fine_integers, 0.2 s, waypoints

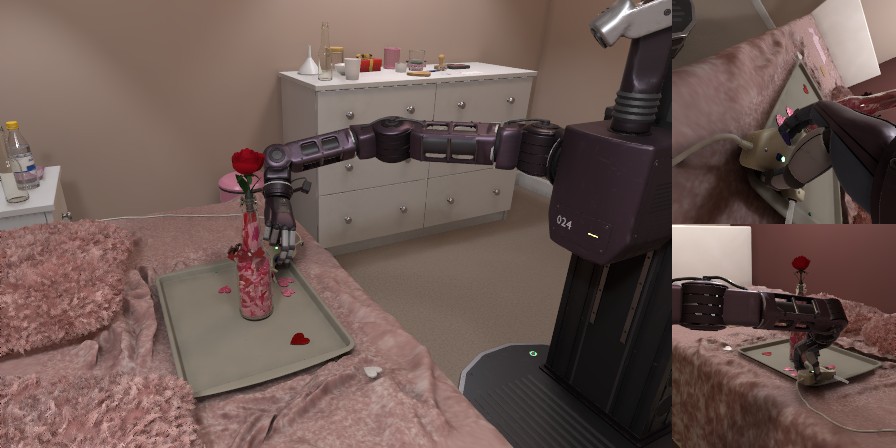R 586 -342 31, 26 4 -97, 6 100 5, 51, tips 13 9 104, 20 72 106, 5 74 105, -8 34 52, -18 34 47. Camera 861 524 514, -39 -82 -42, -91 42 1
58556,-34201,3149,984,28798,657,5115,1255,885,10443,1994,7154,10555,490,7365,10516,-845,3354,5220,-1771,3357,4746

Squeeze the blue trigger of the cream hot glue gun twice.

58588,-34179,3260,987,28796,661,3587,1349,2247,10343,1910,6353,10533,503,6572,10422,-846,3355,5016,-1772,3352,4551
